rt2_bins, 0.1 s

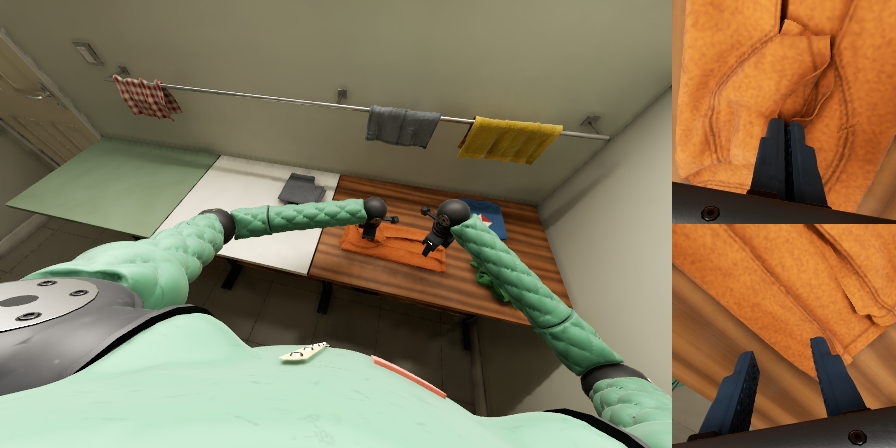R 615 -219 102, 0 0 -100, 82 -57 0, 40. L 666 8 43, 18 0 -98, -98 0 -18, 2. Base. Camera 135 15 826, 57 14 -81, 24 -97 0

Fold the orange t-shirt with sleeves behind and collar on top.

0 128 128 128 128 128 128 161 125 128 128 128 116 128 255 128 128 128
